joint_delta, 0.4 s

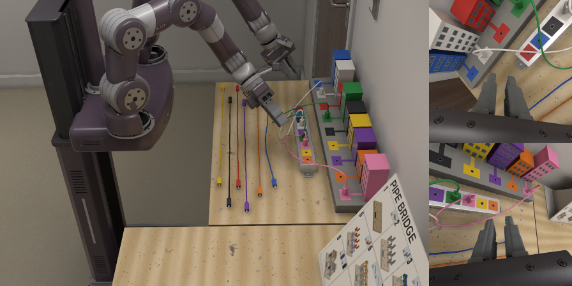R joints -37 8 63 78 102 -49 81, 476 -80 135, 61 -47 -64, 12 -74 66, 18. L joints 0 14 40 95 101 -2 16, 530 198 132, 51 4 -86, -76 -45 -47, 18. Torso joints 696. Base. Camera 364 -1375 1049, -5 79 -61, 100 3 -5

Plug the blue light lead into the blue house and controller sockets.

R554561436532561492218500 L468560432553543325367500 T498
